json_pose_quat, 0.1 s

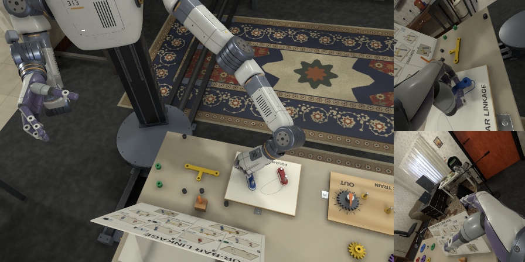R 553 -35 431, 55 81 -21, 82 -57 -7, 96, tips 15 -12 123, 21 106 124, 4 106 125, -13 107 122, -28 104 102. L 556 438 22, 0 -4 -100, -2 100 -4, 4, tips 18 -33 106, 18 -59 107, 6 -45 62, -10 -43 56, -22 -42 51. Base. Camera 1022 315 949, -58 -3 -82, 9 99 -10
{"right": {"position": [0.553, -0.035, 0.431], "rotation": [0.314, -0.699, -0.342, -0.543], "gripper": 0.096, "thumb": [0.015, -0.012, 0.123], "index": [0.021, 0.106, 0.124], "middle": [0.004, 0.106, 0.125], "ring": [-0.013, 0.107, 0.122], "little": [-0.028, 0.104, 0.102]}, "left": {"position": [0.556, 0.438, 0.022], "rotation": [0.000, 0.010, -1.000, 0.018], "gripper": 0.004, "thumb": [0.018, -0.033, 0.106], "index": [0.018, -0.059, 0.107], "middle": [0.006, -0.045, 0.062], "ring": [-0.010, -0.043, 0.056], "little": [-0.022, -0.042, 0.051]}, "base": [0.000, 0.000, 0.000]}

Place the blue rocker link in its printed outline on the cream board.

{"left": {"position": [0.556, 0.438, 0.021], "rotation": [0.000, 0.010, -1.000, 0.017], "gripper": 0.000, "thumb": [0.019, -0.043, 0.101], "index": [0.020, -0.049, 0.102], "middle": [0.006, -0.044, 0.063], "ring": [-0.010, -0.043, 0.055], "little": [-0.022, -0.042, 0.050]}}
